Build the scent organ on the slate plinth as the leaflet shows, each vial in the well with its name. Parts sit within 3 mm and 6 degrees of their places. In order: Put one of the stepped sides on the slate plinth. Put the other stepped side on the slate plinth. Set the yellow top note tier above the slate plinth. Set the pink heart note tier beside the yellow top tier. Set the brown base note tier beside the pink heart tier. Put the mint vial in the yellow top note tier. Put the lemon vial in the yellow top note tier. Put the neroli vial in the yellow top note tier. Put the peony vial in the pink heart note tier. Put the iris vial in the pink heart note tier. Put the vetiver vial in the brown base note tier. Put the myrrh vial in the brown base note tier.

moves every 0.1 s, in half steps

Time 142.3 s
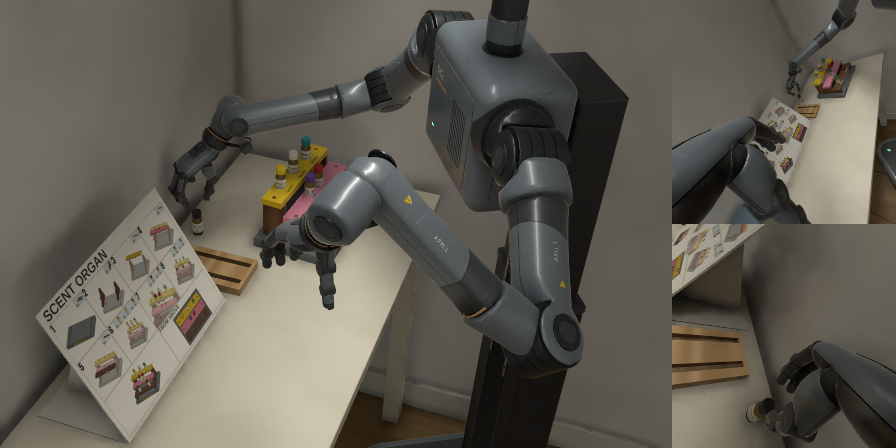C537 R430807678499600499410499456034t517521623i526572624m506572625r487540566e539741693 L497720504500600500552500415096t517513622i529394623m506393625r482393621e579722474

hold
R500508500
R503518499
R503532499
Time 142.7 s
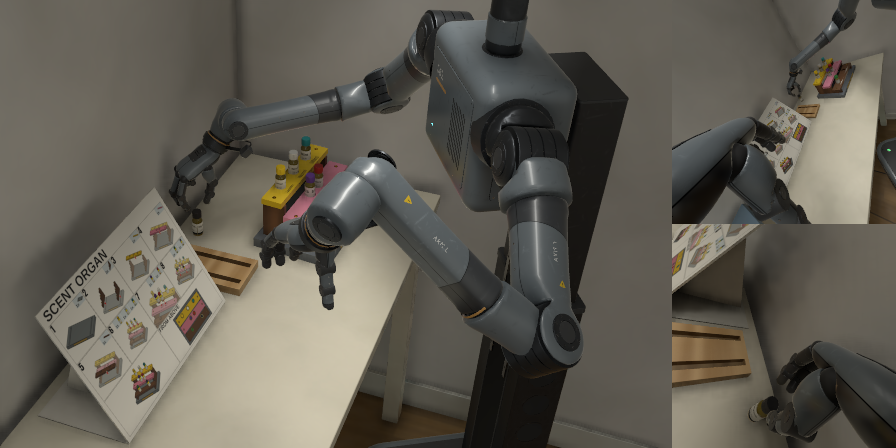C537 R430809678499600499410499456034t517521623i526572624m506572625r487540566e538742693 L497720504500600500552500415096t517513622i529394623m506393625r482393621e579722474

R500540500
R498536499
R499524497
R500512500
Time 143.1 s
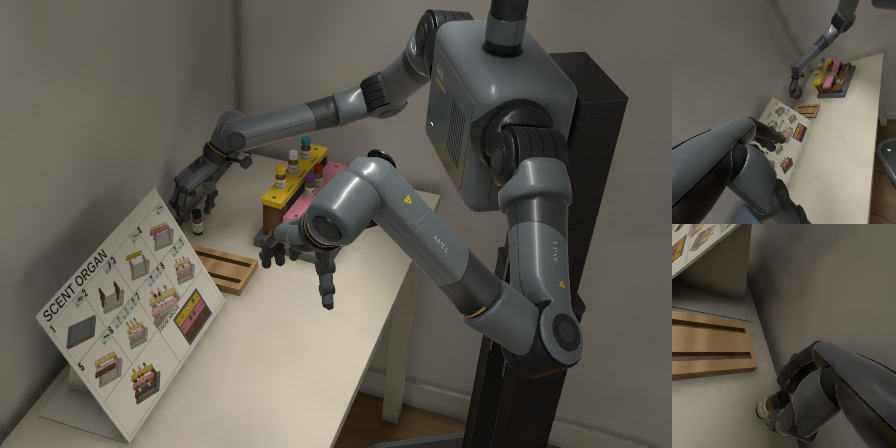C537 R430817677499600499410499456034t517521623i526572624m506572625r487540566e537743690 L497720504500600500552500415096t517513622i529394623m506393625r482393621e579722474

hold
R502500501
hold
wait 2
Rt500505500i500496500m500494499
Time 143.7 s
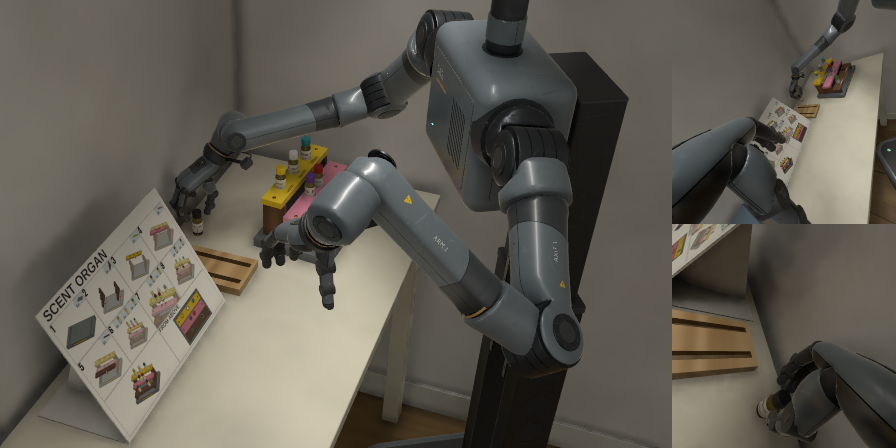C537 R430817677499600499410499456034t517521623i526572624m506572625r487540566e537743690 L497720504500600500552500415096t517513622i529394623m506393625r482393621e579722474

hold
Ri500496500m500495500
Rt500504500i500496500m500496500
Rt500503500i500496500m500496500
